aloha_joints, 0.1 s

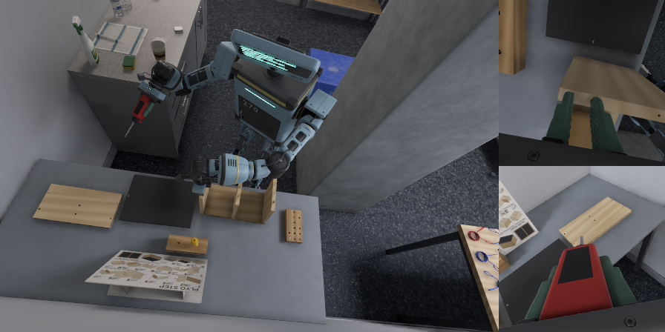R joints 40 42 9 128 41 -97 19, 490 -398 1161, 82 0 -58, -1 -100 0, 42. L joints 100 4 -82 56 81 -94 -11, 577 31 1026, 2 2 -100, -88 -47 -3, 20. Torso joints 493. Base. Camera 888 328 2058, -47 -17 -87, -57 81 15
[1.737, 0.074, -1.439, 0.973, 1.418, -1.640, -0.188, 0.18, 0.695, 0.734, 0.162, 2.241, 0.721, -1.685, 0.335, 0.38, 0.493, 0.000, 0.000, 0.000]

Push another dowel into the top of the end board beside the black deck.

[1.710, 0.066, -1.449, 0.954, 1.402, -1.616, -0.197, 0.19, 0.704, 0.734, 0.156, 2.233, 0.719, -1.684, 0.334, 0.29, 0.492, 0.000, 0.000, 0.000]
